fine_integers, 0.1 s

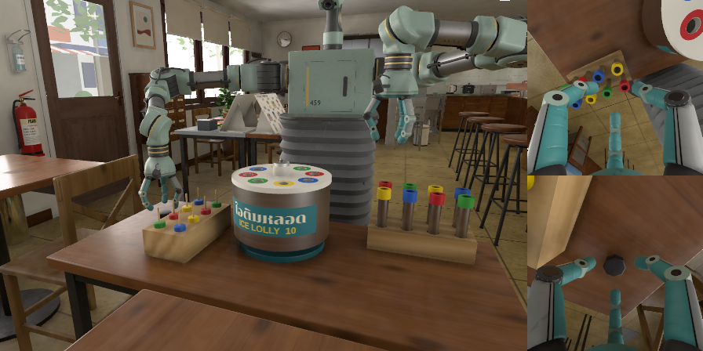R 391 -465 780, 0 1 -100, -7 -100 -1, 64, tips 0 -40 146, 35 20 147, -34 20 147. L 399 179 1009, 0 0 -100, 2 -100 0, 56, tips 0 36 146, 31 -18 147, -31 -18 146. Base. Camera 1276 107 1129, -93 -26 -25, -27 96 -1
39142,-46459,78021,-31325,1122,29,6395,0,-4017,14637,3453,2005,14651,-3430,2023,14650,39891,17938,100934,-31405,-318,12,5591,0,3612,14643,3118,-1786,14665,-3097,-1798,14628,0,0,0

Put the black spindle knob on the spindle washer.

38937,-46495,77050,-31324,1118,33,5980,0,-3617,14637,3153,1805,14651,-3130,1823,14650,39878,17948,100941,-31412,-315,13,5638,0,3645,14620,3135,-1805,14672,-3080,-1821,14636,-14,-13,-3
